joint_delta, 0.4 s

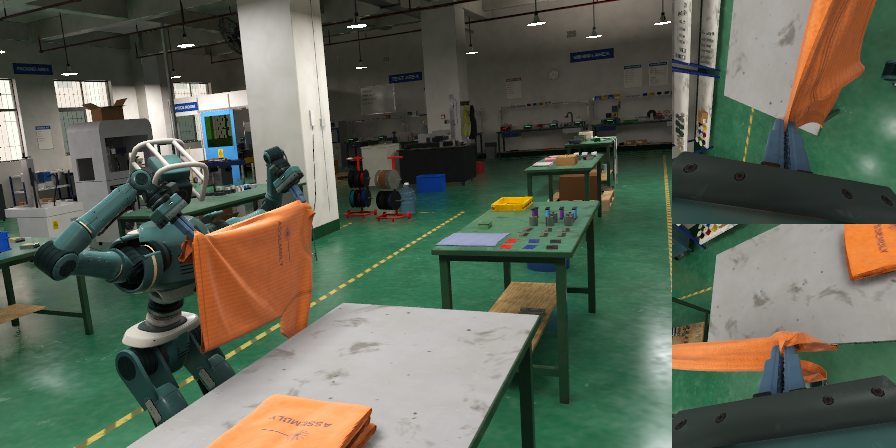R joints 146 74 -85 128 -59 89 59, 309 -220 1230, 54 33 -78, 18 -95 -27, 4. L joints 147 87 -85 117 111 -110 125, 310 380 1235, 57 -13 -81, -82 0 -57, 3. Torso joints 360. Base. Camera 1489 -1554 1512, -47 87 -16, 88 46 -9

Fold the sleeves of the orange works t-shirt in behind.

R430511451545487468517498 L431536461540478505493501 B500500500
